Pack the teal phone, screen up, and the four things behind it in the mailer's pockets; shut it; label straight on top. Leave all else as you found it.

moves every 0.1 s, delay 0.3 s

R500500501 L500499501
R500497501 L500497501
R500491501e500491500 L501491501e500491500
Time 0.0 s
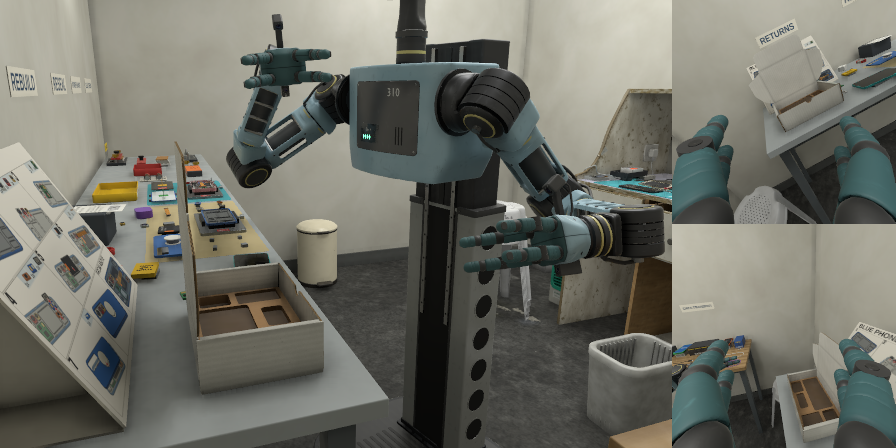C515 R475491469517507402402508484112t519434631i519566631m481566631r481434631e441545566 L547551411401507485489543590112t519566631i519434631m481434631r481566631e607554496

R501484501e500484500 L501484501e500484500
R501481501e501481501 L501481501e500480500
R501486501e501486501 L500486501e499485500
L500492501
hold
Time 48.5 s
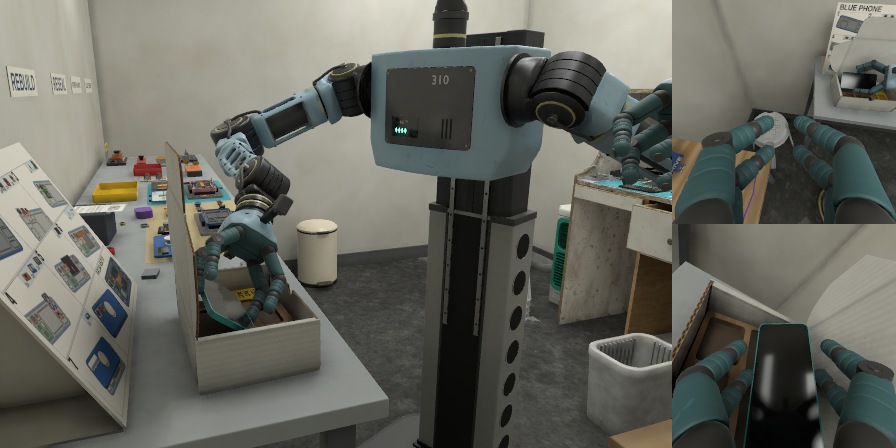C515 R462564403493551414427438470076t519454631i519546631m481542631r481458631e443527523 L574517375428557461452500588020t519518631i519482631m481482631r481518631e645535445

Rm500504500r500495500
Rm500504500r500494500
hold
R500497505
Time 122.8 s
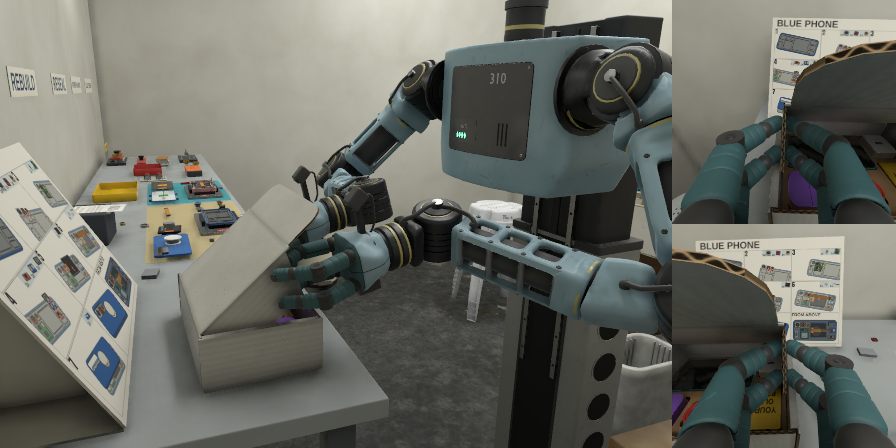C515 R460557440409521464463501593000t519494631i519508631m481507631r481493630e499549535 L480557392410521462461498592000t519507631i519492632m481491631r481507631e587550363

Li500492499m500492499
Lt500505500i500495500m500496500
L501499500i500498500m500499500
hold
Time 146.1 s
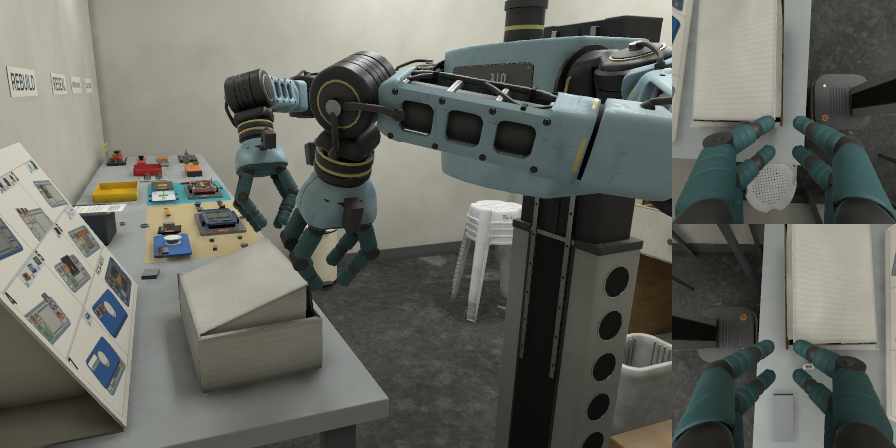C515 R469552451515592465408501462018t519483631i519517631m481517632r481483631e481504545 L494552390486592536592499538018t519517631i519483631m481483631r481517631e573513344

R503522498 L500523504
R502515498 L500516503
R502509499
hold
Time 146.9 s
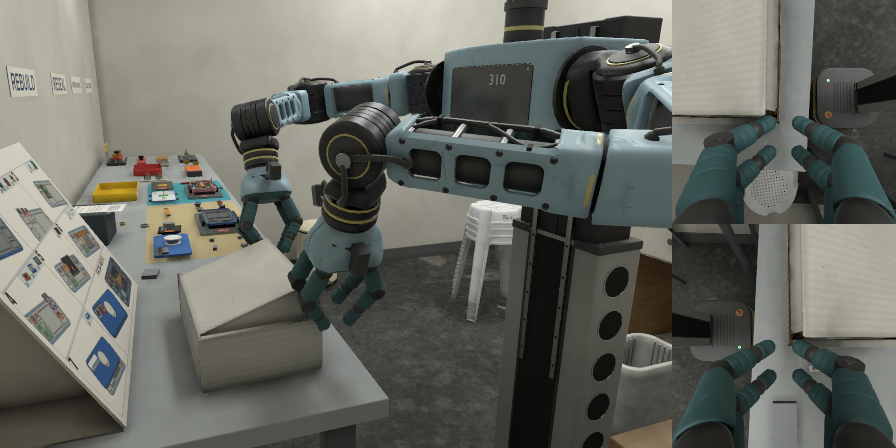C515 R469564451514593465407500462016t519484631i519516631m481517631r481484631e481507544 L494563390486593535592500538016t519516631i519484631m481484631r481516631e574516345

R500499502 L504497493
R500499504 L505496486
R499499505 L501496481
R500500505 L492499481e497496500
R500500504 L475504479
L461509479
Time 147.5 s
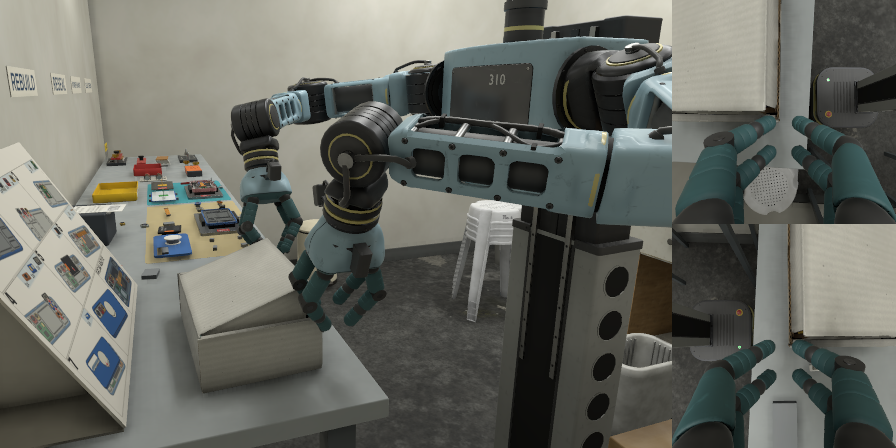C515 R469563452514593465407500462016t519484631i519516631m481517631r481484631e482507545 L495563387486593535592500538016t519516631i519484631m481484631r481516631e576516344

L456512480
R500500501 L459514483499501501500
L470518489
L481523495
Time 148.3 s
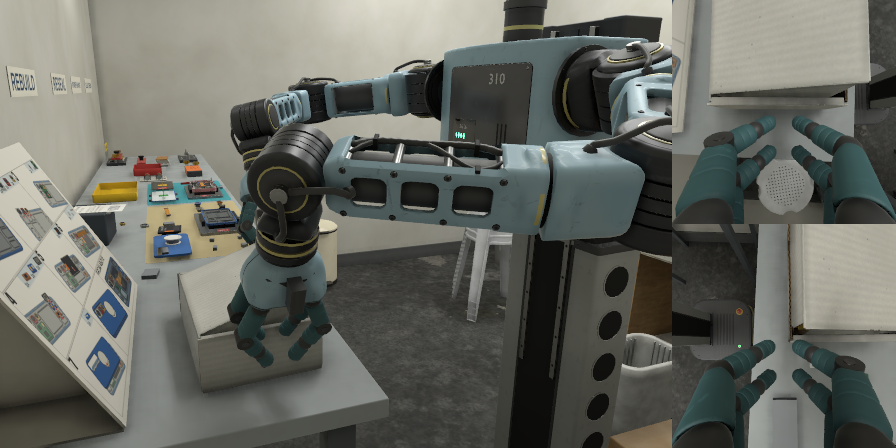C515 R469564453514593465407500462016t519484631i519516631m481517631r481484631e482507546 L478570377486593535593499537016t519516631i519484631m481484631r481516631e562519350

L499503506
L499501505
L499500504
L499500504
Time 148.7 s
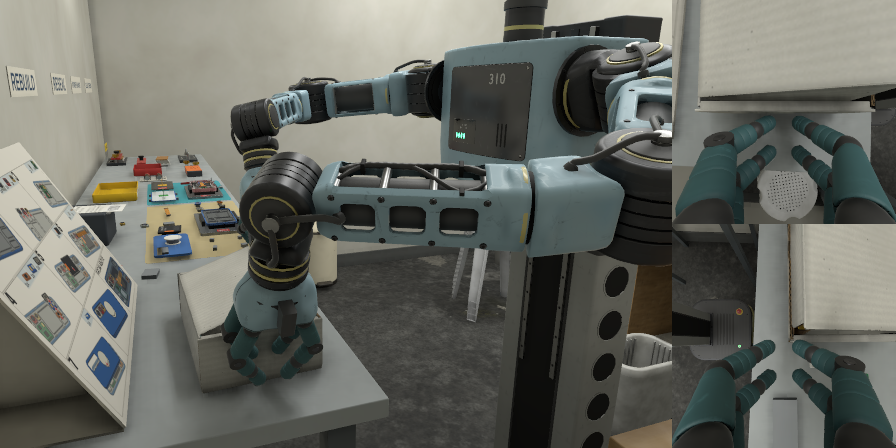C515 R469564453514593465407500462016t519484631i519516631m481517631r481484631e482507546 L476575379486593535593500537016t519516631i519484631m481484631r481516631e560520351

L499500504
L500500505
hold
L501499502
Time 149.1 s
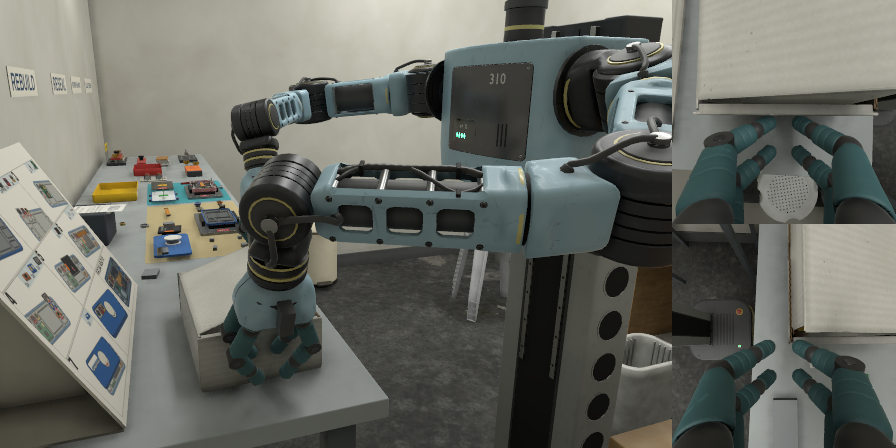C515 R469564453514593465407500462016t519484631i519516631m481517631r481484631e482507546 L476575380486593535593500538015t519516631i519484631m481484631r481516631e560521351

L503496496
L506492492
L511488493
L516485498
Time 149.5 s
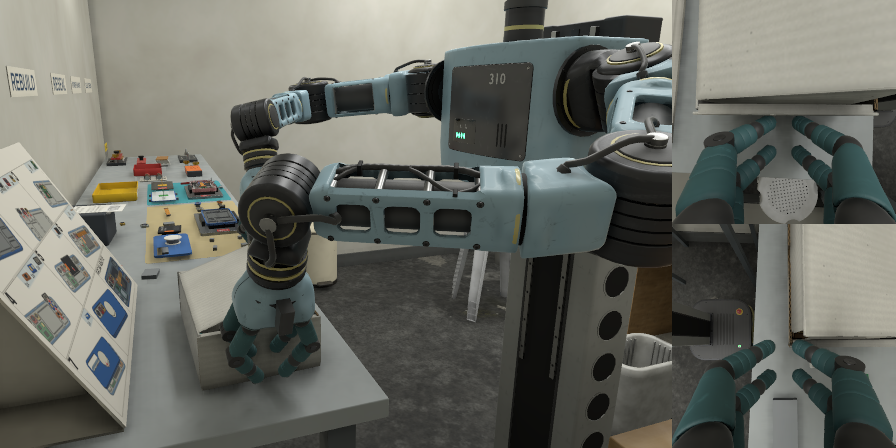C515 R469564453514593465407500462016t519484631i519516631m481517631r481484631e482507546 L476575380486593535593500537016t519516631i519484631m481484631r481516631e560521351

L526479506
L534474514e525488486
L537472518
L536474520
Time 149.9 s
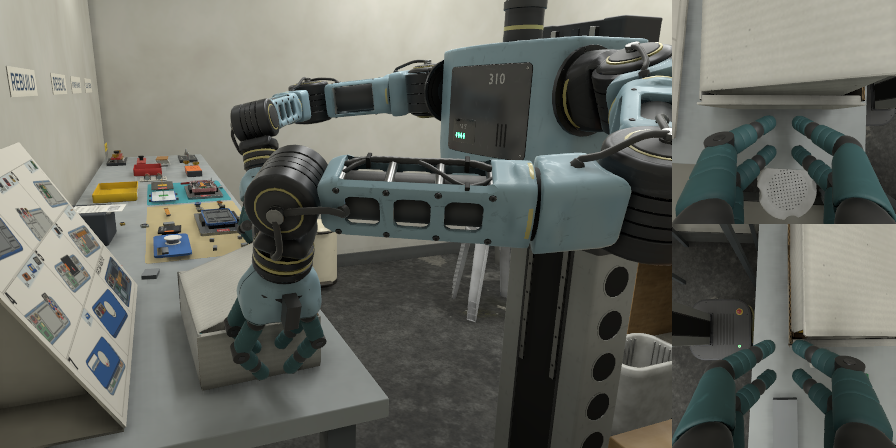C515 R469564453514593465407500462016t519484631i519516631m481517631r481484631e482507546 L480571379485593535593501537016t519516631i519484631m481484631r481516631e564519349

L529481520
L521490520
L513499520
L508504520
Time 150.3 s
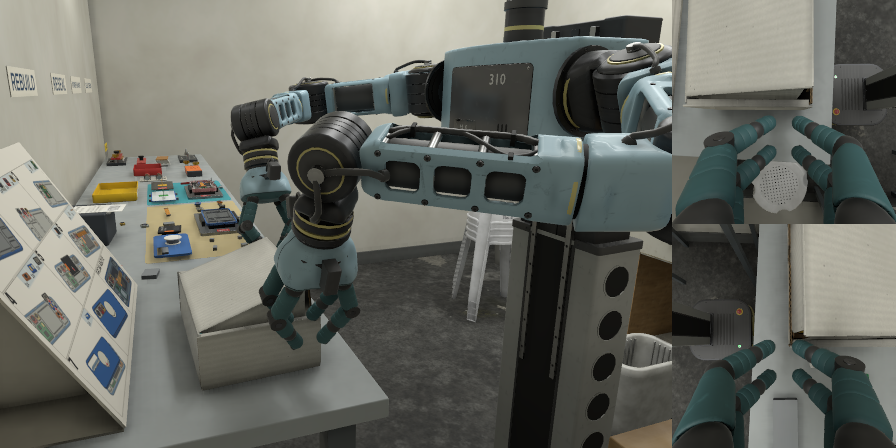C515 R469564453514593465407500462016t519484631i519516631m481517631r481484631e482507546 L489563384485593534593501538016t519516631i519484631m481484631r481516631e572515345

L505505515
L503503509
hold
hold
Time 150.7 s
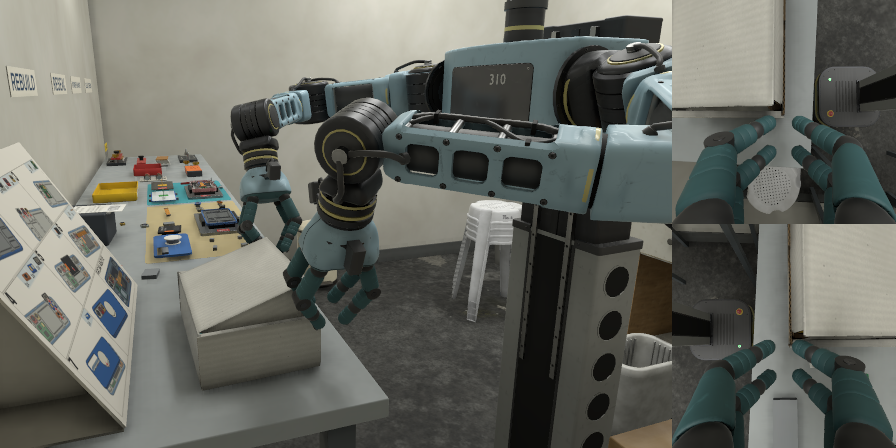C515 R469564453514593465407500462016t519484631i519516631m481517631r481484631e482507546 L493563390486593534593501537016t519516631i519484631m481484631r481516631e573516345

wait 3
R501502499 L500501501
R502504498 L500504502
R502507498 L500507502
R502508499 L500509501
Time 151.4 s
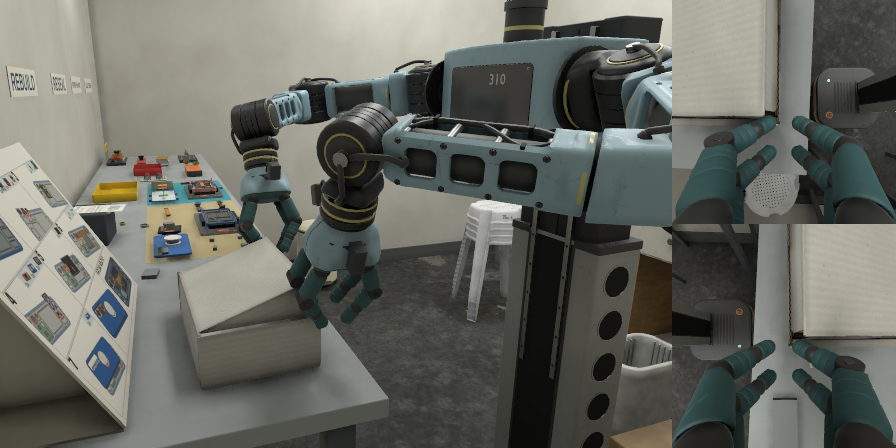C515 R469564453514593465407500462016t519484631i519516631m481517631r481484631e482507546 L494563391486593535593500537016t519516631i519484631m481484631r481516631e573516345

R501510500 L500510501
R501511501 L500511500
R501512502 L501511500
R501514502 L501512500i500498501
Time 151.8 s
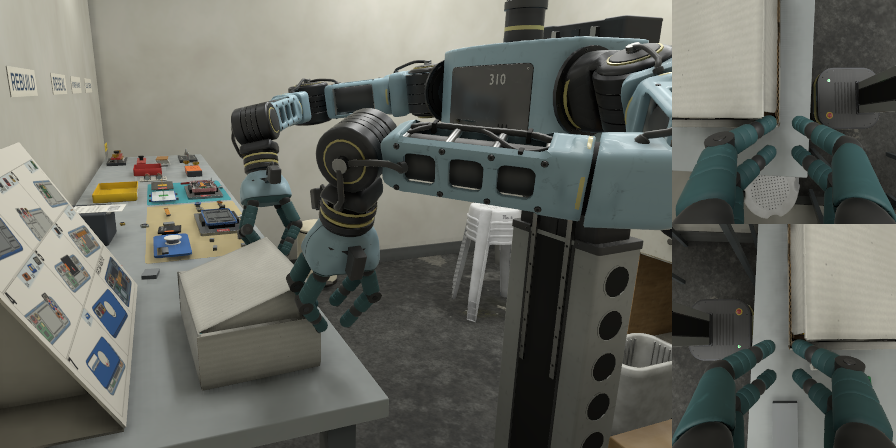C515 R469566452514593465407500462016t519484631i519516631m481517631r481484631e482508545 L494566392486593535593500537015t519516631i519485631m481484631r481516631e573517345

R501514502i500500502 L501513499
R501514502
Ri500501503 Li500497503
R501512503i500501503 L502510499
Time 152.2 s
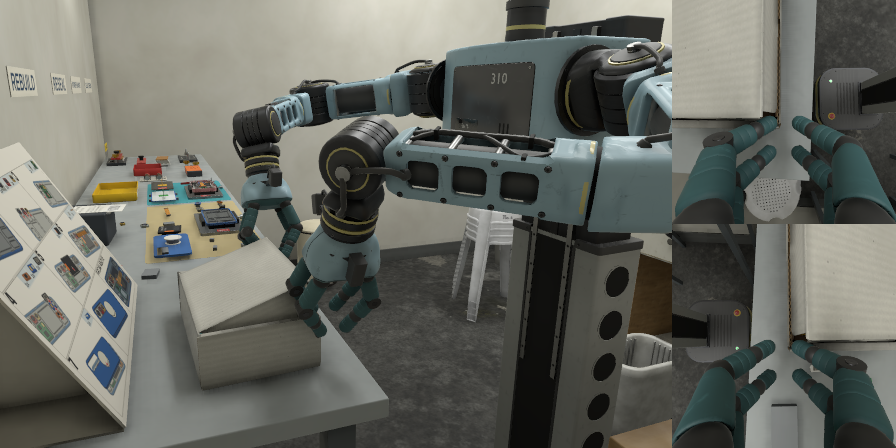C515 R469566452513592463407498462016t519484631i519516629m481517631r481484631e482508545 L493567392484592535593502537014t519516631i519485629m481484631r481516631e573517345

R501504503i500501504 L502502499i500496504
R501493503t500504500i500500503m500494499r500505500 L502491499t500496500i500498503m500504500r500496500
R500477503i500499502 L502475499i500500502
R500463501t500504500i500496500 L500461500t500496500i500503501m500504500r500496500
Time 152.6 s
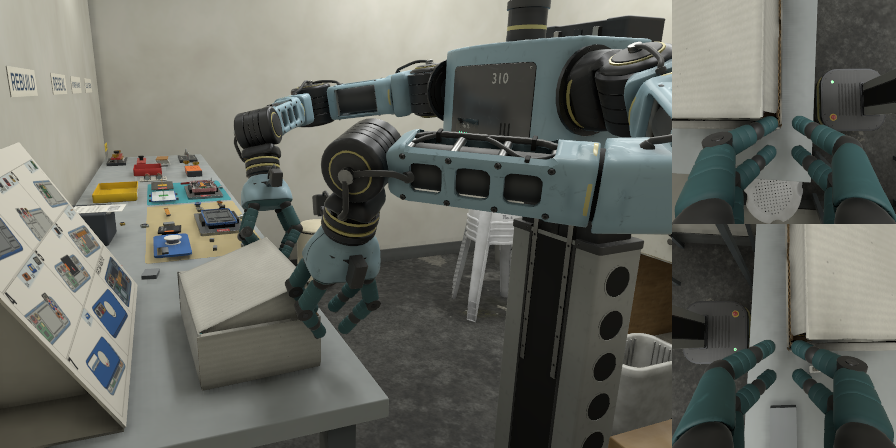C515 R469567452513592462407497462016t519484631i519516629m481517631r481484631e482508546 L493567392483592536593503537014t519516631i519486629m481484631r481516631e573518345

R501455497501500498500t500504500i500494500m500495500r500505500 L498454503501500498500t500496500i500505500m500505500r500496500
R501459491500500497500t500504500m500496500r500505500 L495459508503500497500t500496500i500505500r500496500e484485502
R498469480499501493500t500504500i500495500m500496500 L485469514506500495500t500496500i500505500m500505500r500496500e472491508
R494478468498501489500t500504500i500495500m500496500r500505500 L474478520509499493500t500496500i500505500m500505500r500496500
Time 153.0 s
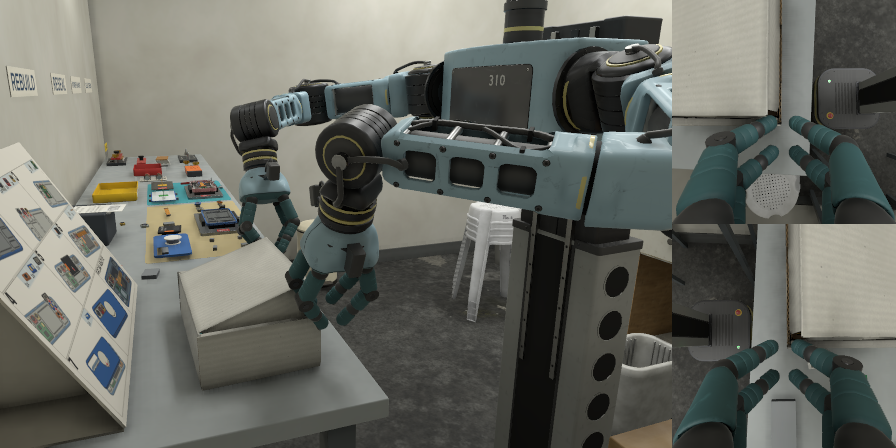C515 R468560453514593465407500462010t519488631i519514631m481512631r481488631e482506546 L493560391486593535593500537009t519512631i519486631m481488631r481513631e572515345

R492485457497501485500t500504500i500495500m500496500r500504500 L464484526512499492500t500496500i500505500m500505500r500496500
R492488451496501484500t500501500i500498500m500499500r500501500e487502447 L461488530513499491500i500505500r500496500
R495493456496501486500t500504498i500493497m500493497r500507497e491503454 L466493528512499493500i500503499m500502499r500498499
R498499467497501490500t500507496i500488494m500488494r500512494 L475500523509499495500t500496498i500506497m500506497r500495498
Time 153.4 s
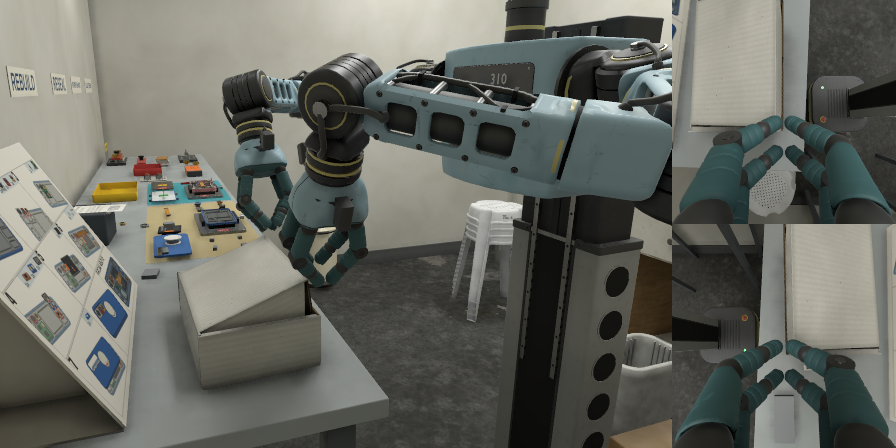C515 R468550446521591464407507463000t519492631i519508631m481508631r481493631e479504537 L488550395490591541592493538000t519507631i519492631m481493631r481508631e563513348

R501508481t500509496i500486493m500486493r500514493 L487508515i500507497r500494498
R503515491498500499500t500502499i500495498m500495498r500505498 L495514509502500501500i500506497m500506498
R504517497498500502500 L501516505500500502500r500495498
R504515499498500503500i500496498m500496498r500504498 L503515503499500503500
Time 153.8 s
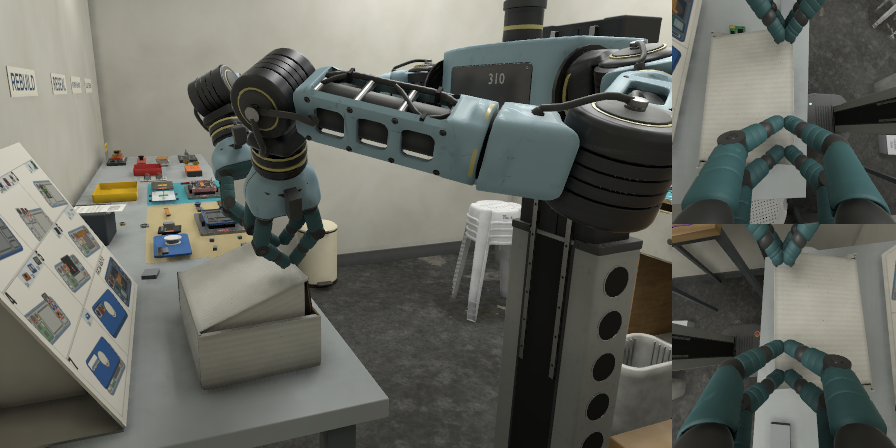C515 R466548433534586461409519463000t519494630i519506631m481506631r481494631e476505525 L478548403497586552591481537000t519506631i519493631m481494631r481507631e552514354

R504511501498500503500i500496498m500496498 L504512502499499503500
R503510501499500503500 L503509501499500503500
L502506501499500503500m500505498
R502504500t500502499i500496498 Lt500497499i500505498
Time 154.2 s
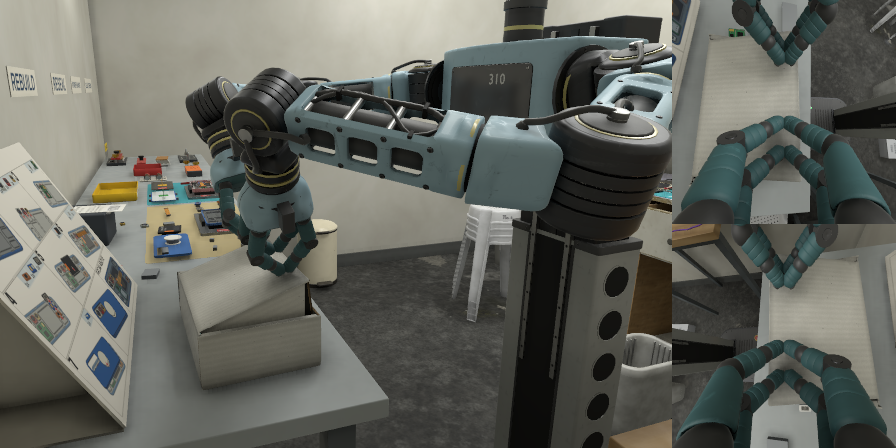C515 R467553432533585460409518463000t519494630i519506631m481507631r481494631e477507525 L477553405496585552591482537000t519506631i519493631m481494631r481507631e553517354

R501502500499501501500
Lr500496498
Rm500496498
Rr500503498 Lt500497499m500504498
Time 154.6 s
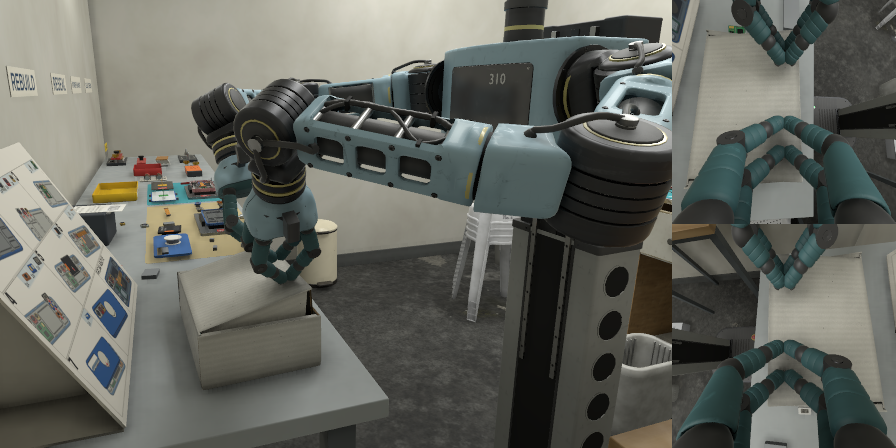C515 R467555432532586459409516463000t519494630i519506631m481507631r481494630e477508526 L478555405493586551592485537000t519506631i519493631m481494631r481507631e554517354

R501501501 L501500500
R502503501499500502500i500497498 L502502501499500501500t500498499i500504498
R503506502499500503500m500497499 L503505501499500503500
R504510502498500505500 L505509502498500505500
R505512502498500506500 L505511502498500506500
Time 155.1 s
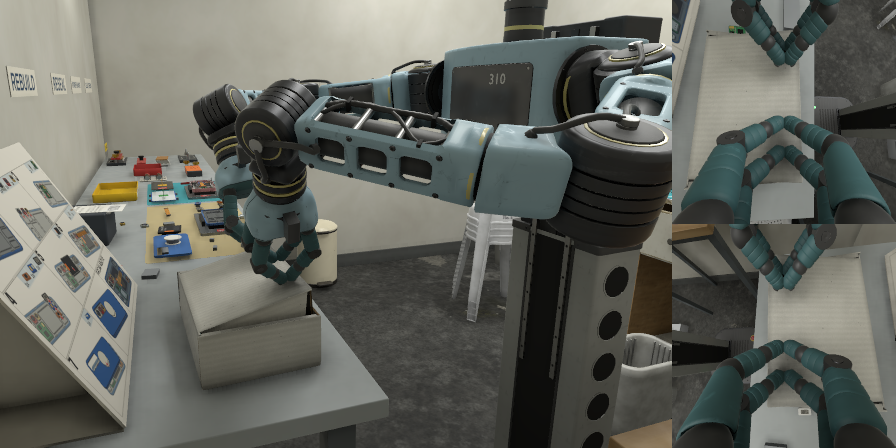C515 R467555432531586458408515463000t519493630i519506631m481506630r481494630e477508527 L478555405493586551592485537000t519506631i519493631m481494631r481507631e554517354

R505513502497500507500 L505513502497500507500m500504498
R505515502497500507500i500496499 L505514502497500507500
R505515502497500507500 L505514502497500506500r500497499
R505515502498499506500 L504514502498500506500m500504498
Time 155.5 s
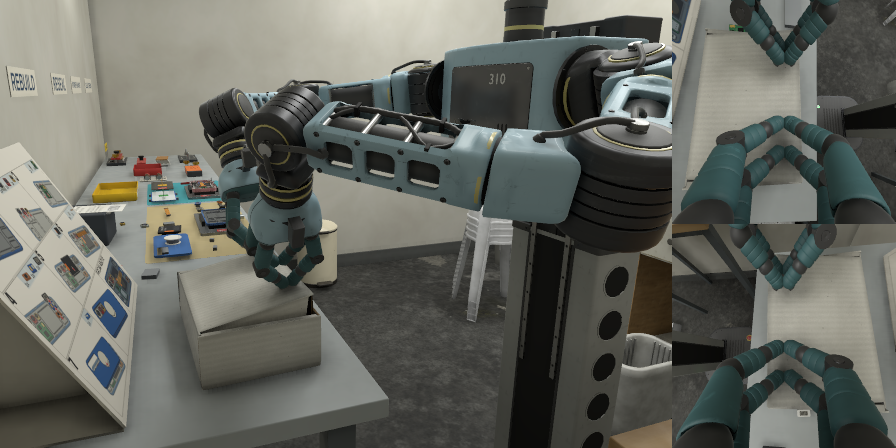C515 R468557432526586457408510463000t519494630i519507630m481507630r481494630e477509529 L479557406489586549592491537000t519506631i519493631m481494631r481506630e557519352

R504514502 L503513502
R503514501499500502500 L502513501499500503500r500498499
R503513501m500497499 L502512501
R502514500500500500500 L501513502
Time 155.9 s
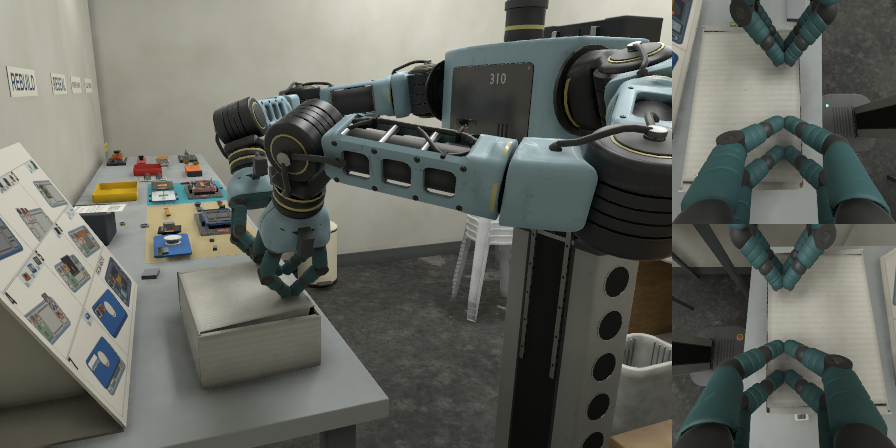C515 R469561432520587454407502463000t519494630i519507631m481507630r481494630e478510531 L479561406483587547593498537000t519506631i519493631m481494631r481506630e560520351

R502513500 Lm500504499
hold
Rt500501500r500502500
Lt500498499
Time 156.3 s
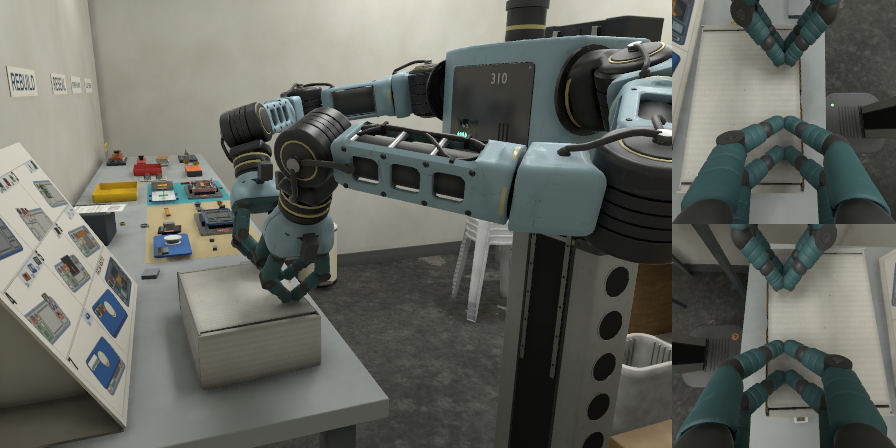C515 R469562432518587453407499463000t519494630i519507631m481507630r481494629e478510532 L480562406480587546593501537000t519506631i519493631m481494630r481506630e560520351

Lm500503499
Rt500502499
Li500503498
Lr500499499
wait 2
R501501500 L501500501t500499499
R501491500e499493500 L501492500
